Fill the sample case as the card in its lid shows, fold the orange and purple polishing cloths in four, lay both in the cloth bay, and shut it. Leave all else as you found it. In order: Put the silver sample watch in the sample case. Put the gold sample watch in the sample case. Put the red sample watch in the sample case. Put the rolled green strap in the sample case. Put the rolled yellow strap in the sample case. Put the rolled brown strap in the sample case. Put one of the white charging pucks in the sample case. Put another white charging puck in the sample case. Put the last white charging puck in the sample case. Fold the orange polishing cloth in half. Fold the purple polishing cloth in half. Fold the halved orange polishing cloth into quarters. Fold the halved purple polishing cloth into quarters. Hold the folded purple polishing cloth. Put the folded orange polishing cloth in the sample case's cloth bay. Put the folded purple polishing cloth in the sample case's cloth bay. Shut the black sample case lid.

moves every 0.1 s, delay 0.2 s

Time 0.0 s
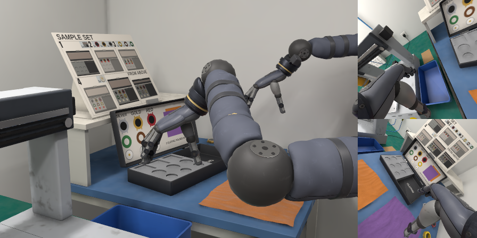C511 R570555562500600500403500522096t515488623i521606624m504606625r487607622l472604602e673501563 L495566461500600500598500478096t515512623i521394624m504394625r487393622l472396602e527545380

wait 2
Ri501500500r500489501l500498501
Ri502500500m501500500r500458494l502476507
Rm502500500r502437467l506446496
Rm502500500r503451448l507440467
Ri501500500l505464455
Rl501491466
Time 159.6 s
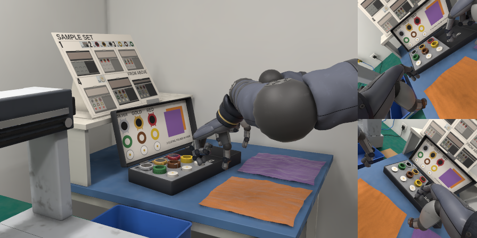C511 R540577536498600494407500537058t515510624i524583625m506583625r490540566l478539559e644532531 L520577489505600505578500438058t515489624i524417625m506416625r490460566l479461559e538524389

R490500499500498500500 L492500498 B492500495
R492499499 L494499498500499501500 B494500496
R493499498 L495499498 B496500497
R494500498500499500500 L496500498500499500500
R495501498 L497501497 B499500499
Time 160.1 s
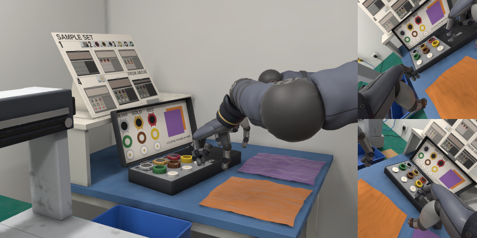C511 R540577536497600494407500537058t515510624i524583625m506583625r490540566l478539559e644530525 L520577487504600505579500439058t515489624i524417625m506416625r490460566l479461559e541524389

R497500498 L498501497
R499500498
L500499499500499500500
R499500499 L500500499
L500500499
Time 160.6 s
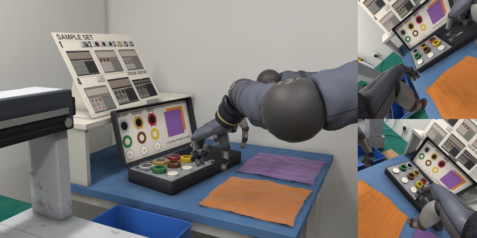C511 R539577535498600494407500536058t515510624i524583625m506583625r490540566l478539559e643529524 L519577487504600505579500439058t515489624i524417625m506416625r490460566l479461559e541524388

hold
hold
hold
R503500499 L502500499
R514502493 L511504495
R528506487 L521508491
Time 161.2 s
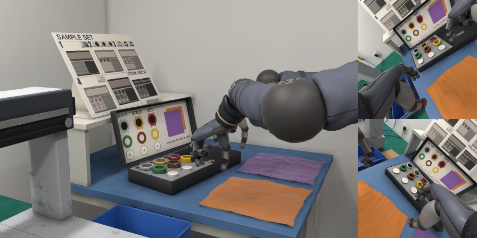C511 R538577534497600494407500536058t515510624i524583625m506583625r490540566l478539559e643529524 L519577486504600505580500440058t515489624i524417625m506416625r490460566l479461559e541524387

R537510484 L529513488
R539514482 L531516487
R537521482 L529522487
R532526484 L524525489500501500500
R525528487e523516503 L519528491
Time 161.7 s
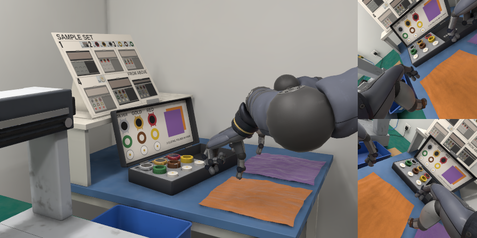C511 R554582527497600494407499537058t515510624i524583625m506583625r490540566l478539559e660540532 L532583481504600505580500440058t515489624i524417625m506416625r490460566l479461559e542528382

R519529491e517513501 L515528493
R513530494 L511527495
R508528495 L507524497e503507500
R504518498 L503515498
hold
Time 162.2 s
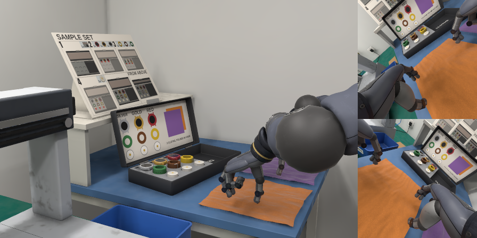C511 R565597521497600494407500536058t515510624i524583625m506583625r490540566l478539559e669548531 L540598477504600505579500439058t515489624i524417625m506416625r490460566l479461559e545534380

L500500500
hold
hold
R500502500 L500502500
R500504500 L499504500
R500505500 L499506500
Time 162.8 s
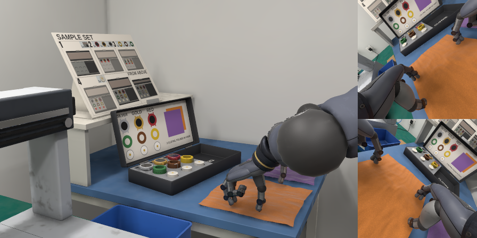C511 R566600521498600494407500536058t515510624i524583625m506583625r490540566l478539559e669549531 L540600476504600505579500439058t515489624i524417625m506416625r490460566l479461559e545534380

R499505500 L500506500
R499505500 L500506500
R500505500 L500505500
hold
hold
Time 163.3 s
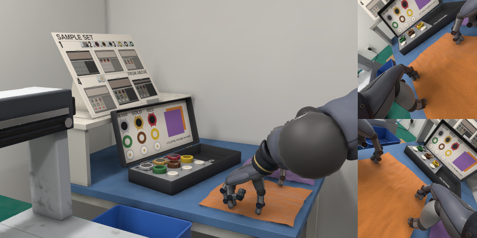C511 R565603521498600494407500536058t515510624i524583625m506583625r490540566l478539559e669550530 L540603476504600505579500439058t515489624i524417625m506416625r490460566l479461559e546536380

hold
R500501500 L500501501
R500502500 L500503501
R500502500 Lm500500501
R500502500
hold
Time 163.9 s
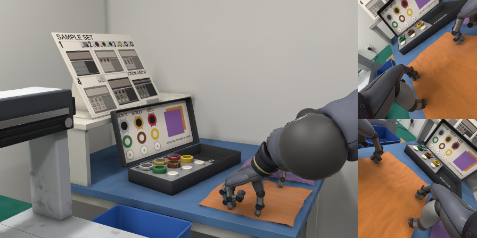C511 R565604521497600494407500536058t515510624i524583625m506583625r490540566l478539559e669550530 L540604477504600506579500439058t515489624i524417625m506417624r490460566l479461559e546536381

hold
Rt500504500i500498500m500499500 Lt500496500i500501500m500501500
Rt501511500i499495500m500496500r500500498l501501499 L501502500t500489500i500505500m500504500r500499498l500500499
Rt500501500i500499500m500499500r500500501l501500500 Lt500496500r500499500l500500501
Rt500507500i500496500m500495500r500500499l500500499 Lt500496500i500502500l501500500
Rt501514498i500492499m500490499r500500497l500500498 Lt501489498i500506499m500508499r500500498l500499498
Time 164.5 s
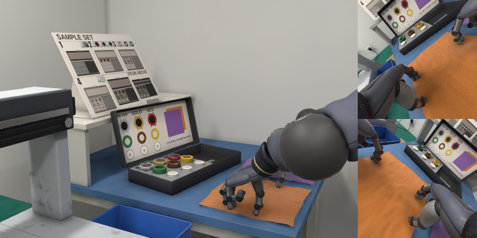C511 R565604521497600494407499536050t515517624i523580625m506582625r490540565l479539559e669550530 L540604477503600506579501439048t515482624i524421625m506419625r490460565l479461559e546536381

Rt501521496i499489499m500488498r500500497 Lt501482497i499509499m500511498l501500497
Rt501519496i499489499m499488498r500500497l501501497 Lt501482496i499510499m500511498r500500497l501500497
Rt500508498r500500497 Lt499509502i500498501m500499502r500500502l500500502
Rt500500501l501501498 L500500499t499513503i501498501m500498502r500500502l500500502
Rt499496502m500498501r500500497l500500498 Li501497501m500497503
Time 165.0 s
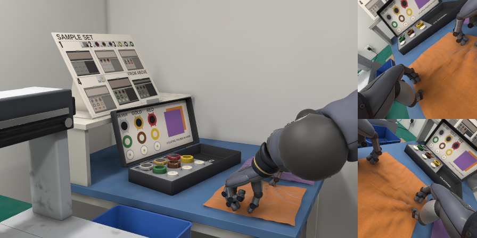C511 R565604521497600494407500536015t516538621i523567624m506568623r490540561l479540556e669550530 L540604477504600505579500439024t516468622i523429625m506429623r491460563l479461557e546536381

Rt499495502i501500500m501500501l500500498 Lr500500501l500500501
Rt499496501m501500501 Lt500499500i500503500m500501501
Rt500495501i501501501m500501501r500500501l500500501 Lt500491499i500505499m500502499
Rt500493501i500503501m500503501r500500502l500499504 Lt501483497i499508498m500506498r499500497l500500498
Rt500492502i500503501m500504502r500500506l500499503 Lt502480495i499509498m500509497
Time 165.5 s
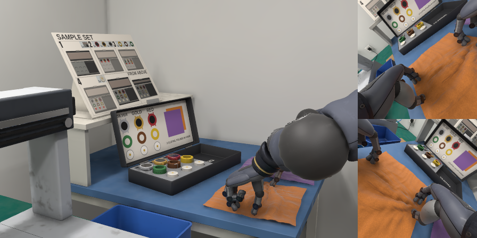C511 R565604521497600494407500536020t515532623i524567625m506566624r490540559l479540553e669550530 L540604477504600506579500439032t515476624i524429625m506429625r491460566l479461559e546536381

Rt500493501i500503500 Lt501488497m500507499r500500497l501500497
Rt499494501i500502500m500504501l500500502 Lt499513503i501495502m500495503r500500502l500500502
Rm500504501r500500502 Lm500493503r500500502l500500502
R500501500t499497500 Lt499514503m500492502r500500502
Rm500503501l501500502 Lt500507501i500497500m500494502r500500502l500500501
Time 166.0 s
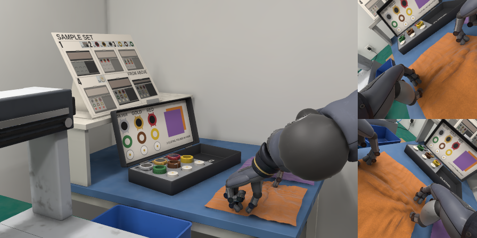C511 R565604521497600494407500536031t515523624i524570625m506569625r490540565l478539558e669550530 L540604476504600505579500439023t515471624i524432625m506434624r490460564l478461559e546536380

Lm500494502
Lt500505501r500500501
R500500500t500501500m501503501 L500500500m500494502
Rt500502500
Lm501494501
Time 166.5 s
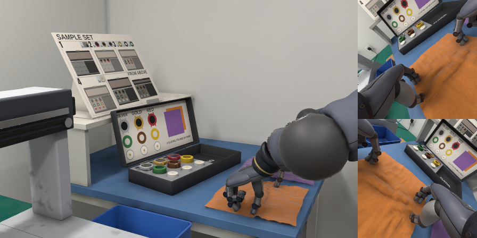C511 R566604521497600494407500536034t515521624i524570625m506570625r490540566l479539560e669550530 L541603476504600505579500439032t515477625i524429625m506431625r490460566l478461560e546536381

Rm500502501 Lt500499500
L499501500
Lt500498499m500497501
R499501501
R499502501 L499502501
Rt500505500i500496500m500495500 L499503500t500496500i500505500m500504500
R500502500 Lm500505500
Ri500496500m500495500 Li500505500
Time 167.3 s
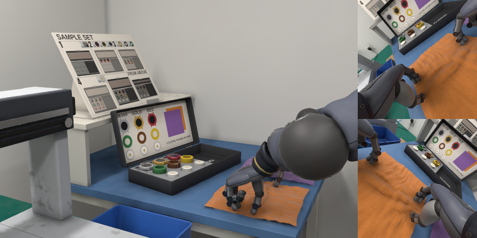C511 R565604521497600494407500536032t515523624i524570625m507570625r490540566l479539560e669550530 L540604476504600506579500439032t515476624i524430625m507429625r490460566l478461560e546536381

Rt500504500i500496500m500494500 Lt500496500i500505500m499505500
Rt500504500i500496500 Li500505500m499505500
Rt500504500i500496500m500494500 Lt500496500i500505500m500505500
Rt500504500i500496500m500494500 Lt500496500i500505500m500505500
Rt500504500i500496500m500494500 Lt500496500i500505500m500504500
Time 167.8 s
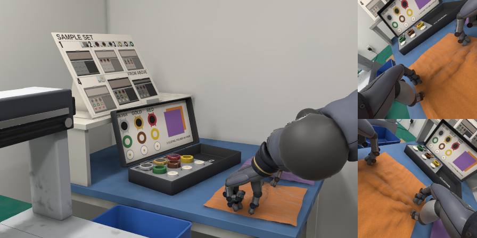C511 R565604521497600494407499536017t515531624i524563625m507563625r490540566l479539560e669550530 L540604477504600506579501439019t515471624i524438625m506434625r490460566l478461560e546536380

Rt500504500i500495500m499494500 Lt500495500i500506500m500505500
Rt500504500i500495500m499494500 Lt500494500i500506500m500505500
Rt500504500i500495500m500494500 Lt500494499i500506499m500505500
Rt500505500i500495500m500494499 Lt500498499i500507499m500505500
Rt500505500i500495500m500494499 Li500506499m500506500
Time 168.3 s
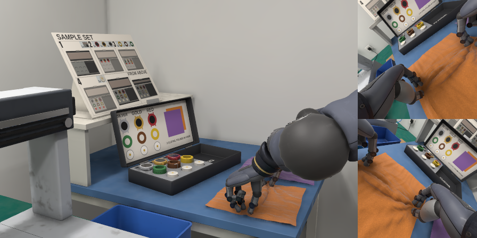C511 R565604521497600494407499536004t515536624i524556625m506555626r490540566l479539560e669550530 L540603476504600506579500439010t515468625i524446626m506441625r490460566l478461560e546536380

Rt500507499i500494499m500493499 Lt500494499i499503499m500502499
Rt500502499i500493498 L501503500t501480494i497507497m499508496r500500498l501500498
Rt501516495i498493497m499493496r500501499l500500499 Lt503468487i496511494m499514492r500500497
Rt502529488i495487494m498488492r500500497l500500497 Lt503467483i496513493m499515492r500500497l501500497
Rt504541480i494482492m497483489 Li495514493m499513493r500500497
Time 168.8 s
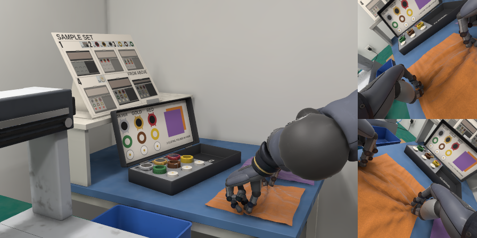C511 R565603521497600494407500536000t516536626i525551626m507550626r490540566l479539560e669550530 L540604476504600505579500439000t516460623i523454624m506446624r490460565l479461559e546536381

Rr500500497l501500497 Lt504470484m498513493r500500497l501500497
Rt505539480i496481491r500500497 Lr500500497
Rt505540480i496481491m497482489r500500497l501501498 Lt504472485r500500497l500500498
Rr500500497l500500498 Lt505479488m502507497r500499497l500500498
Rr500500497l500500498 Ll500499498
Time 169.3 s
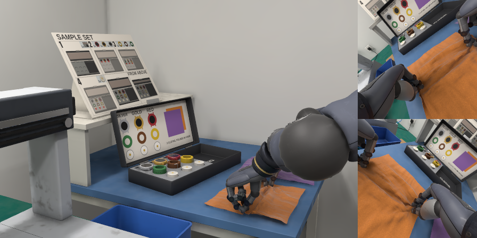C511 R565603521497600494407500536000t515537625i523551626m507551626r491540561l479539556e669550530 L540604477504600506579500439000t514449620i524454624m503454620r490460560l479461555e546536381

Rl500500498 Lr500499498l500499498
Rr499501498l500501498
Lr499499499l500499499
Rl500501499
R500503501r500501499l500501499 L500501500r500499499l500499499
R500500501 L500498500r500499499
R500496501r500502499l500501499 L499495500r500498499
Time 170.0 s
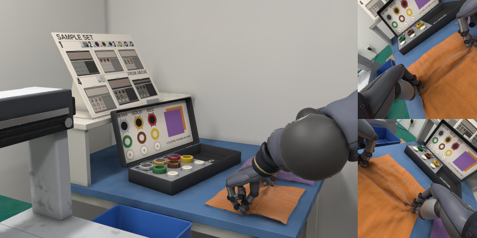C511 R565603521497600494407500536000t515537626i524550626m507551626r490541557l479541552e669550530 L540604477504600506579500439000t514448619i524454624m503454621r490459557l478459551e546536381

R500492501 L499492500i494515492
R499489501m497481488 L499489501
R498487501 L498487501
R497486502 L497487501
R496487502 L496487502
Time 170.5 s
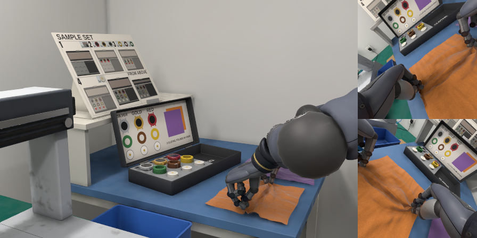C511 R565600521498600494407500536000t515537626i524549625m507551626r490543556l478542551e668548531 L540600477504600505579500439000t515447619i524454624m504455621r490457556l478458551e545534380

R497490502 L497489502i495512493
R498494501
L500499500
Lt503488494i496509496m501503499r500499498l500499499
Lt502496498i498505498m502499500l500499498
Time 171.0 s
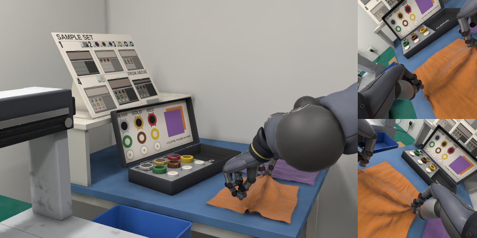C511 R563595522498600494407500536000t514537626i524549625m507551626r490543556l478542551e667547531 L539595477504600505579500439000t515446618i524454624m504456620r490457556l478458551e544533380

Lt500504501i500502500m502496502r500499498
Lt499511503i501499500m502493503l500499499
Lt497513503i501498500m500491504r499500500l500500501
L501500501t496521504i503489502m501484505r500502503
L502501501t496531504i502477503m501472506r500504508l501502506
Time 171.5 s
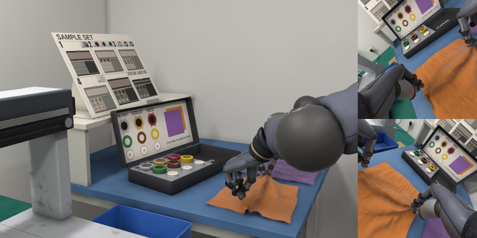C511 R563595522498600494407500536000t514537626i524549625m507551626r490543556l478542551e667547531 L538595477504600505579500439000t517448619i525450626m505455620r490456554l478457549e544533380

L503502502t496534504i502477503m500468506r500503510l501504510
L504502502t498523502i501480501m500481502l501503508
L504501502i500487500m500493500r500500504
L504501501t501503501i498496498r500500502
L503501501
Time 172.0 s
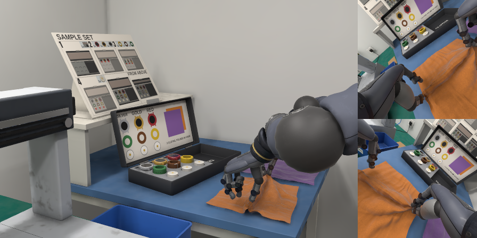C511 R563595522498600494407500536000t514537626i524549625m507551626r490543556l478542551e667547531 L540596478504600505579500439040t513482623i527430629m506425626r490460564l478461559e545533381

L503501502i499496497
L503501502
L503501501t501499501
L502501501i499499499
L501502501t501499501
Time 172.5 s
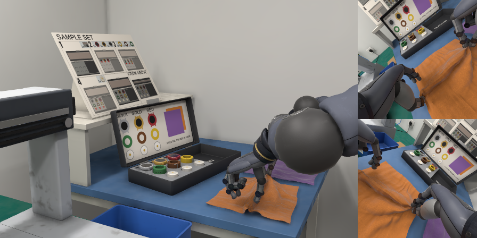C511 R563595522498600494407500536000t514537626i524549625m507551626r490543556l478542551e667547531 L541596479504600505579500439045t513483623i525424627m506423626r490460566l478461559e545534382

L501505500
L501508499t501500500
L500510500
L500510500
L500510500
